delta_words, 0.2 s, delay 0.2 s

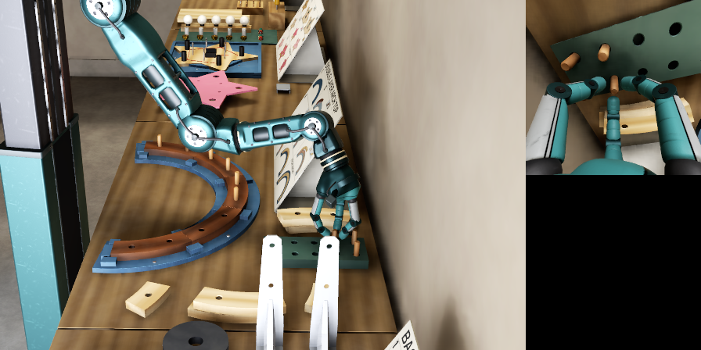R 180 881 1477, 1 100 0, -71 0 71, 24, tips 0 -20 152, 18 10 152, -17 10 152. Base. Camera 1788, 1 45 89, 100 -2 0

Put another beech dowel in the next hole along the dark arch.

R down 8 tipaway 0 close 12t500506500i493496500m506497500 B500500500
